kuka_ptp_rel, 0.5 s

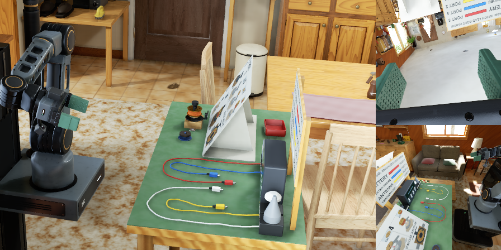R joints 90 -21 126 72 92 78, 238 -235 346, 95 11 -28, -9 99 7, 94. Torso joints 378. Base. Camera 775 -1732 1056, -14 90 -42, 98 18 5

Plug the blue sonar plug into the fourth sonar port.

PTP_REL {A1 -10.67, A2 2.05, A3 -0.22, A4 -8.11, A5 -5.67, A6 -5.76}
